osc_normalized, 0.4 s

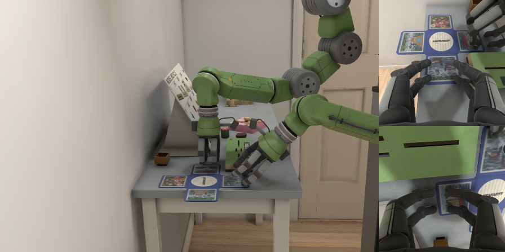R 476 -207 9, 4 9 -100, 47 88 10, 20, tips 18 -18 130, 18 18 131, -18 18 131, -18 -18 130. L 441 -58 29, 63 -34 -70, -48 -88 0, 42, tips 18 29 147, 18 -29 147, -18 -30 147, -18 34 148. Base. Camera 880 860 457, -29 -92 -27, -95 32 -5

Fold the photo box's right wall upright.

[-0.006, 0.007, 0.012, 0.000, 0.000, 0.000, 0.67, 0.000, 0.000, 0.000, 0.000, 0.000, 0.000, 0.000, 0.000, 0.000, 0.000, 0.000, 0.000, -0.002, 0.000, 0.001, 0.000, 0.000, 0.000, 0.34, 0.000, 0.000, 0.000, 0.000, 0.000, 0.000, 0.000, 0.000, 0.000, 0.000, -0.024, -0.007, 0.000, 0.000, 0.000]
